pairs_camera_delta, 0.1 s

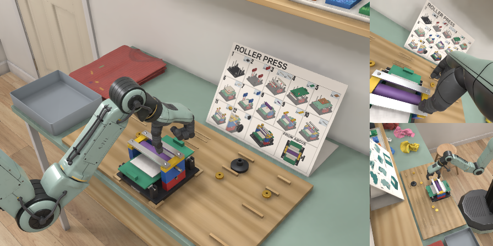R -29 50 1204, 6 76 65, 82 -40 40, 48, tips 20 6 149, 20 95 150, 8 52 89, -13 49 80. Base. Camera 965, -4 -78 -62

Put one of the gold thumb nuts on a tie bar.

position x=+30 y=+2 z=+2 rotation rx=+0.3 ry=+3.9 rz=+2.4 grip=-15 thumb thumb_x=+0 thumb_y=+11 thumb_z=+0 index index_x=+0 index_y=-11 index_z=+0 middle middle_x=+0 middle_y=+0 middle_z=+0 ring ring_x=+0 ring_y=+0 ring_z=+0 | base forward=+0 left=+0 turn_left=+0.0
